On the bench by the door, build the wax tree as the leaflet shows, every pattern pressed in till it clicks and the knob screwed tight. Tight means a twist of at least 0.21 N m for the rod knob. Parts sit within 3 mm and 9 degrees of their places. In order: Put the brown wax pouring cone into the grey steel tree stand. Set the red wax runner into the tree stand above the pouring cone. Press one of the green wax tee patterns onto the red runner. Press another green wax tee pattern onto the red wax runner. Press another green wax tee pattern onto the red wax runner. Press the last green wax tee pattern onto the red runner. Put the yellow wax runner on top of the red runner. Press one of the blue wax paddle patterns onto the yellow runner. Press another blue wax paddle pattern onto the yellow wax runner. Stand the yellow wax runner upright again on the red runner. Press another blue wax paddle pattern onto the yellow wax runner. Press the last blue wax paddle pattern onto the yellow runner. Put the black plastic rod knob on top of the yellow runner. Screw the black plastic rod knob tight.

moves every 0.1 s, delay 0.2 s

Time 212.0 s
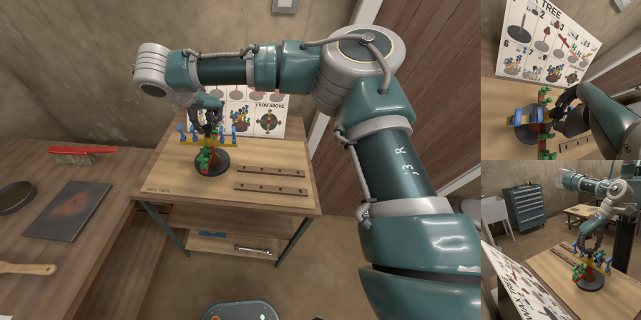C548 R478584362500600500553500585026t515527624i524567625m507567626r490540561l479540555e546529321

R498500499500443500500i500502500r500500502l500500502
R498500499500444501500l501499503e542517494
R498500499500446501500r500500502
R499499499501450501500r500500502l500499502
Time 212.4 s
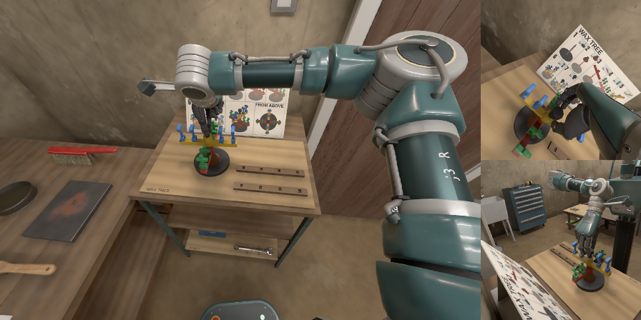C548 R478584362501600500480500598033t515523624i524571625m507571626r490540561l479540555e564532319

R498499499501454501500r500500502l500500502
R498499499500465501500t500505500i500495500m500494500r500500503
R499500499500480501500
R499500499500492501500t500505500i500494500m500494500
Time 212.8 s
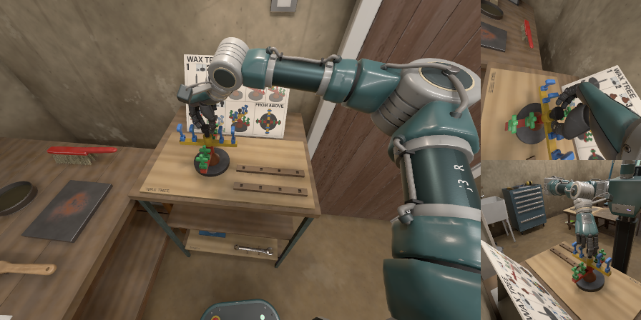C548 R477584362501600501422500563033t515523624i524571625m507571626r491540564l479539558e574540318

Rt500499500i500494500m500499499
Rt500499500i500494500m500499499
R499500499500500500500t500504499i499498499m500496499
Rt501511497i499496498m500493498r499500498l500500498
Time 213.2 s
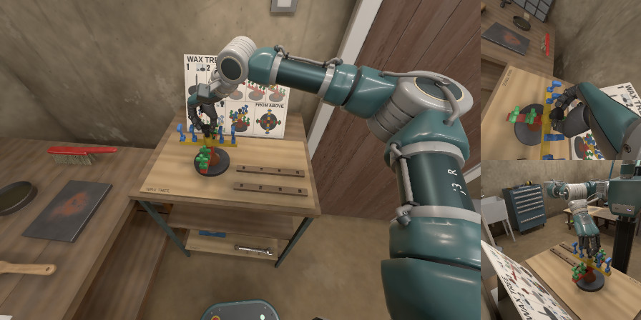C548 R477584362500600501412500547024t515526625i524565626m507566626r491540566l479539559e574543319

Rt501516496i498494497m499492497r500500497
R499500498500501500500t502522493i498489496m499489495l501500497
R498501498500504500500t502523493m499488495r500500497
R499501499500514500500i498489497r500500497l501501498e498489499
R499501499500524500500t503524492m500488495r500500497l500500498
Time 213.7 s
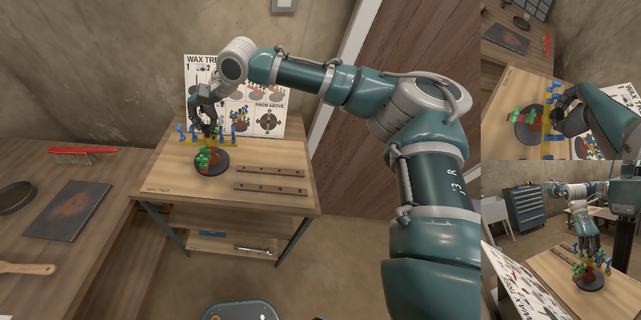C548 R477584362500600501412499547021t515528624i524564625m506565625r490540564l479539557e574543319

R499501499500531500500t504527490i498488496m500486494r500500497l500500498
R499501499500534500500t504528489i498487495m499485494r500500497l500500498
R500501500500535500500t505531488i498485495m499483493l500501498
R500501499500535499500r500501498l500501498
